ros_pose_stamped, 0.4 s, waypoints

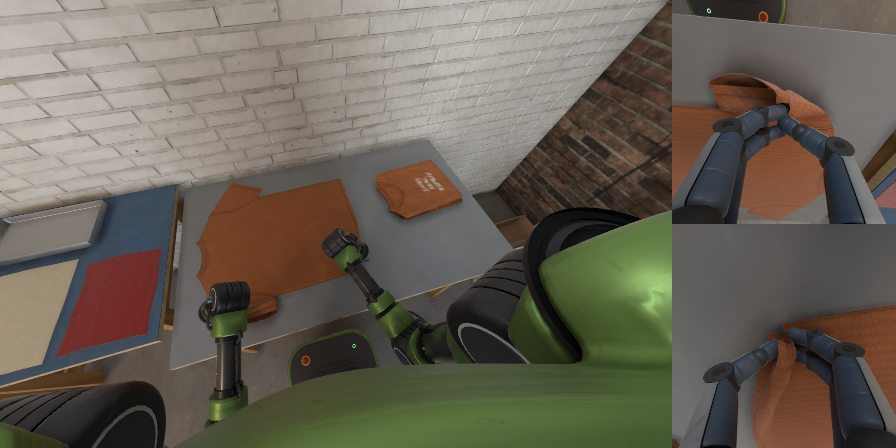R 399 -171 16, 0 0 -100, 0 100 0, 5, tips 0 -10 142, 12 12 144, -12 12 144. L 314 261 93, 11 0 -99, -1 100 0, 0, tips 0 2 141, 12 -5 144, -12 -3 143. Base. Head -15 58. Camera 98 -17 855, 51 -14 -85, -26 -97 0
right_pose: {position: {x: 0.3994, y: -0.1712, z: 0.0157}, orientation: {x: 0.002, y: -1.000, z: -0.001, w: 0.001}}
right_gripper: {position: 0.0050}
right_thumb: {thumb_x: 0.0000, thumb_y: -0.0103, thumb_z: 0.1417}
right_index: {index_x: 0.0115, index_y: 0.0120, index_z: 0.1441}
right_middle: {middle_x: -0.0115, middle_y: 0.0116, middle_z: 0.1439}
left_pose: {position: {x: 0.3142, y: 0.2612, z: 0.0933}, orientation: {x: -0.003, y: 0.999, z: -0.001, w: 0.055}}
left_gripper: {position: 0.0000}
left_thumb: {thumb_x: 0.0000, thumb_y: 0.0015, thumb_z: 0.1409}
left_index: {index_x: 0.0115, index_y: -0.0055, index_z: 0.1444}
left_middle: {middle_x: -0.0115, middle_y: -0.0028, middle_z: 0.1433}
base: {forward: 0.0000, left: 0.0000, turn_left: 0.000}
head: {pan: -0.260, tilt: 1.013}

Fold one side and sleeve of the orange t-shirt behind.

right_pose: {position: {x: 0.3999, y: -0.1693, z: 0.0157}, orientation: {x: 0.002, y: -1.000, z: 0.000, w: -0.001}}
right_gripper: {position: 0.0000}
right_thumb: {thumb_x: 0.0000, thumb_y: 0.0008, thumb_z: 0.1374}
right_index: {index_x: 0.0115, index_y: 0.0020, index_z: 0.1409}
right_middle: {middle_x: -0.0115, middle_y: 0.0026, middle_z: 0.1407}
left_pose: {position: {x: 0.3149, y: 0.2604, z: 0.0926}, orientation: {x: -0.003, y: 0.999, z: 0.000, w: 0.052}}
left_thumb: {thumb_x: 0.0000, thumb_y: -0.0121, thumb_z: 0.1330}
left_index: {index_x: 0.0115, index_y: 0.0077, index_z: 0.1380}
left_middle: {middle_x: -0.0115, middle_y: 0.0081, middle_z: 0.1373}
base: {forward: -0.0004, left: -0.0006, turn_left: 0.000}
